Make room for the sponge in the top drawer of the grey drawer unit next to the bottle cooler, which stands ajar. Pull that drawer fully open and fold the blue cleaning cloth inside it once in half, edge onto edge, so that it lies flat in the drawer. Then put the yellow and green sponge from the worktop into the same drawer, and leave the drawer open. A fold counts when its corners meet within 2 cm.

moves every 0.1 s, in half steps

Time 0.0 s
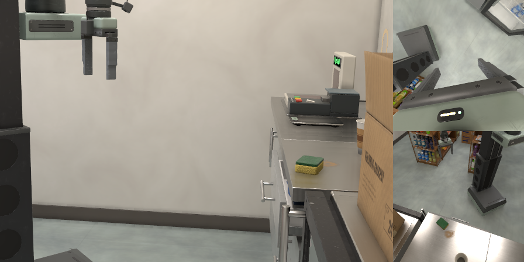C512 R439542623500600500564500423110e427475645

hold
R500504500
R500514500e500516500
R500530500e500530500
R500544500e500542500
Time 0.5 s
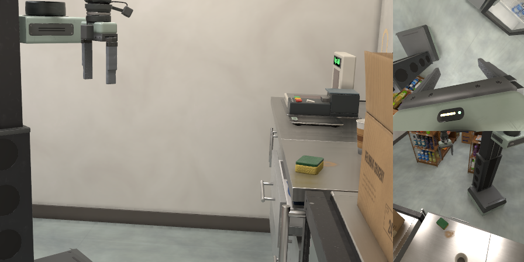C512 R439546623500600500564500423110e427478644

R500556500e500548500
R500560500e500548500
R501558502e500546500
R501558502e500546500
R500558500e500546500
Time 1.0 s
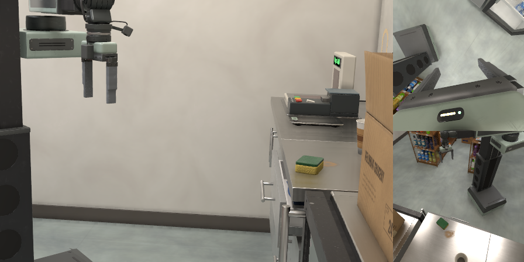C512 R439559623500600500564500423110e427490645

R500558500e500546500
R500560500e500546500
R500558500e500546500
R500550500e500546500
R500534500e500536500
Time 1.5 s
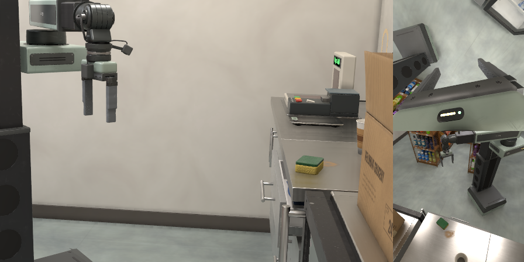C512 R439571623500600500564500423110e427503645

hold
hold
R500498500
hold
hold
R515500506499498498460
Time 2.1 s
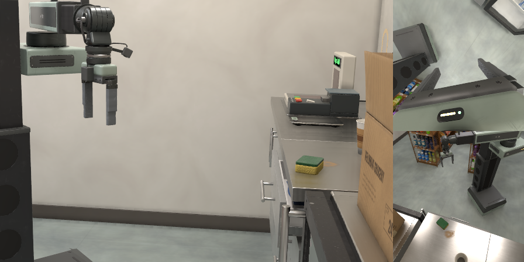C512 R439572623500600500564500423110e427505645

R533500514499494494460
R559500527499488489460
R582500536498482485500
R603498545496478481460
R615494550495476480464
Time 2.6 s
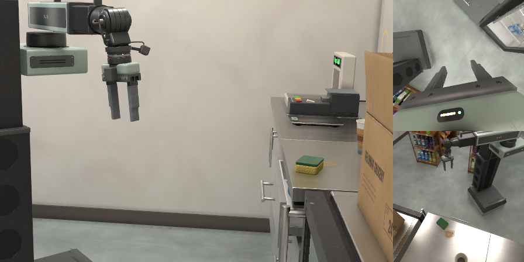C512 R459572631512599499573490433070e435505652

R619490552494476478500
R619488552494476478500
R619488552493474479500
R619486552491474480500
R619484552490476478500
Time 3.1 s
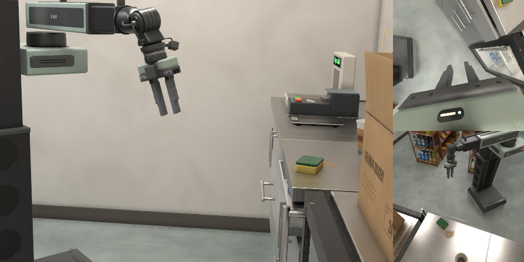C512 R489569645529596497583473452034e451505664

R619482552490476478500
R619480552490476478500
R619478552487476477500
R618476551487478477500
R618474551487480477500
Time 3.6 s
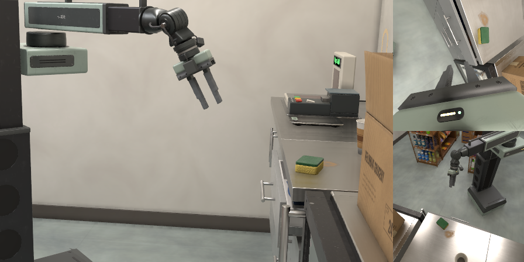C512 R520564659547588495584453473034e467505677

R620474550487480477500
R618472551486480478500
R610472548487484480500
R597472542490486483500
R572478531492490486500
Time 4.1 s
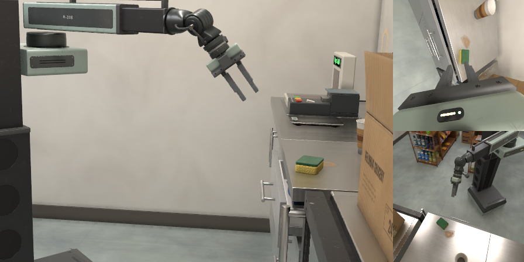C512 R547558671562579495578438491034e483505687

R545484518495494491500
R521490509
R507494501499500498500
hold
R498500501
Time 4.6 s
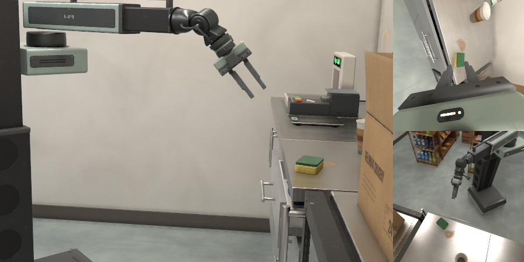C512 R551556673564577494576436493034e487505690

hold
hold
R500502500
R500508500e499510498
R500516500e499518498
R500526500e499526498
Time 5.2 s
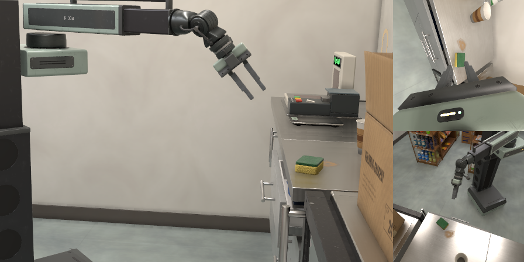C512 R551558673564577494576436493034e487507690

R500534500e500534500
R500542500e502540499
R500550500e503544498
R500556500e508546498
R500558500e508546498
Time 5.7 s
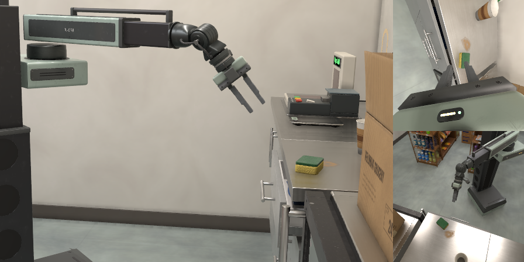C512 R551569673563577494577437493034e487517690

R500556500e505546497
R500554500e503546498
R500552500e502546499
R500552500e502546499
R500554500e503546498
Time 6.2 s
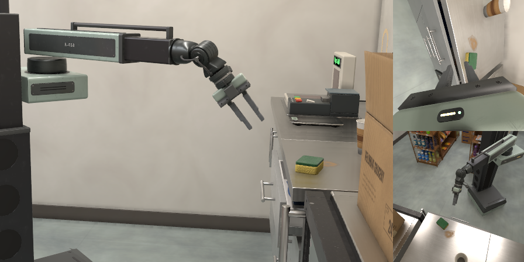C512 R551582673563578494577437493034e488530689

R500554500e503546498
R500554500e502546499
R500554500e502546499
R500554500e502546499
R500554500e502546499
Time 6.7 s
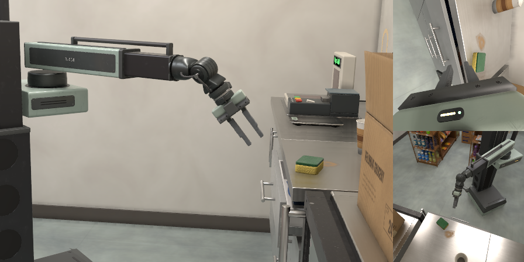C512 R551595673562578494578438493034e488542689

R500552500e502546499
R500552500e502546499
R500552500e502546499
R500554500e502546499
R500552500e502546499
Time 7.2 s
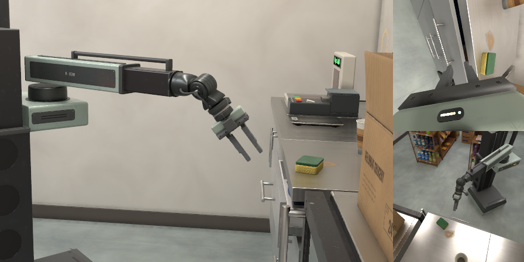C512 R551607673562578494578437493034e488555689

R500552500e502546499
R500552500e502546499
R500554500e502546499
R500552500e502546499
R500552500e500546500
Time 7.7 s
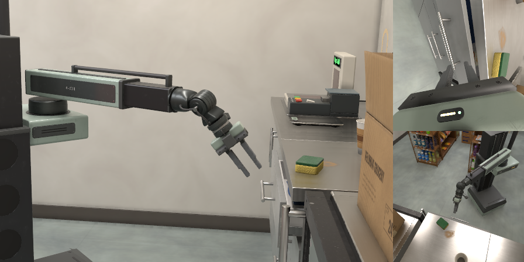C512 R551619673562578494578437493034e488567689

R500548500e500546500
R500542500e496546500
R500532500e496538500
R500522500e497524499
R500510500e500512500
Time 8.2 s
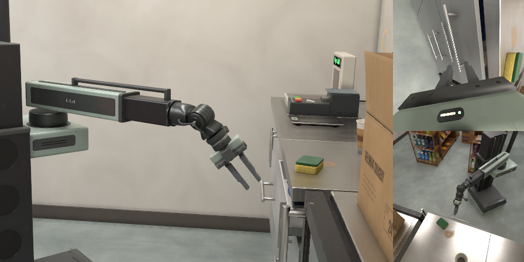C512 R551629673564577494576436493034e487577690

R500504500
hold
hold
R509508504500500504497
R518518508502500512497
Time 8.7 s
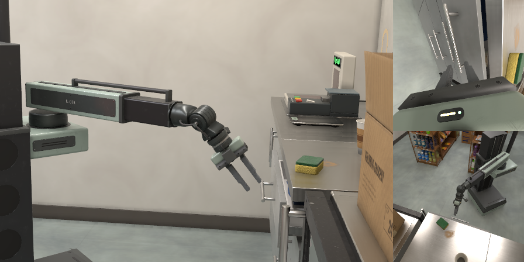C512 R552630673562578494578438493034e488578690

R531530510503498521500
R535538510502498529500
R531540506502500531500
R522536502502500533500
R512532498504500532500
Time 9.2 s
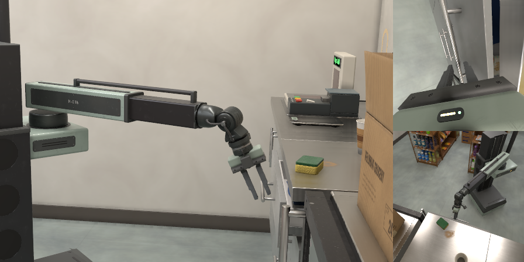C512 R559639675540592496591460492031e508578689

R509526500504500532484
R503522501503500530500
R500516500501500527500
R497510499502500520500
R498506501501500511500
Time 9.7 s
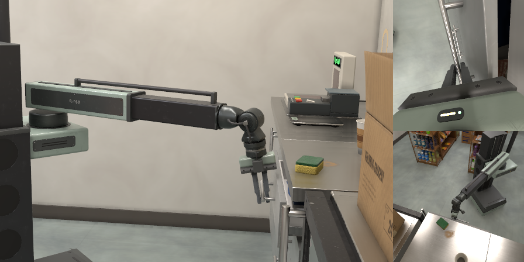C512 R560644675519598499598481491015e524578686

R493502499500500504500
R485500502
R470500503
R448500506
R424500508503500501500
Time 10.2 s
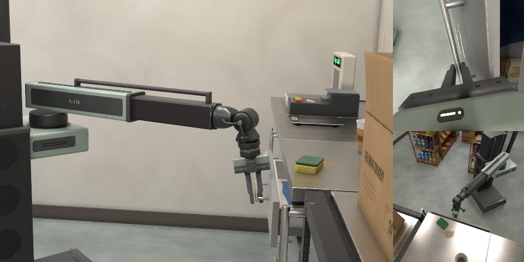C512 R553644675518598498598482491017e520578687

R407500511505498502500
R390500513507498505500
R380500515510498506500
R371500515511498508500
R368500514511498508500
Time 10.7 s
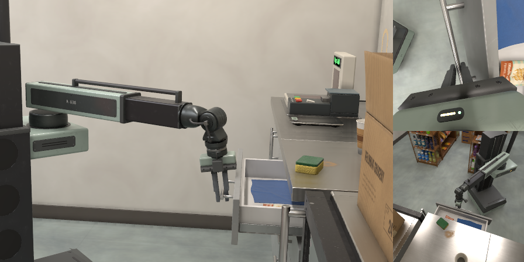C512 R524644678514599507599486491017e496578687

R368498514514498508500
R368498514514498508500
R368496514514498508500
R371496515511498508500
R377496514511498508500
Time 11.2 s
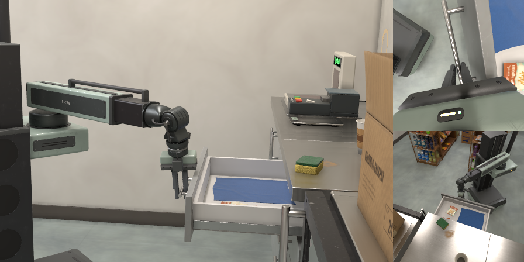C512 R492644682508598518599493491016e469578685

R388496513511500508500
R400496510511500508500
R415496509510500506500
R430496507507498505500
R446496505505500504500
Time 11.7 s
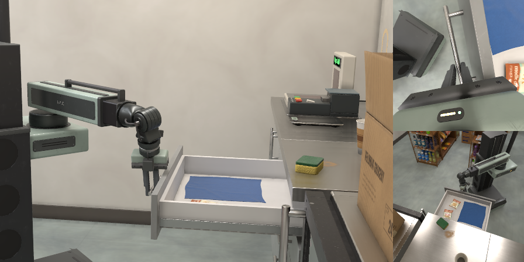C512 R469643684504597526600498491016e450578684

R463496503505500504500
R478498501
hold
hold
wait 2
R496500500
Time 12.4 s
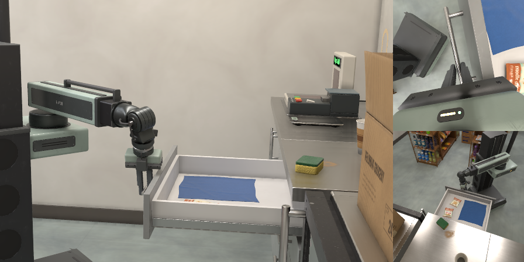C512 R465642684503596528600500491016e446578683

R491500500
R489500501
R489500501
R491500500
R489500501
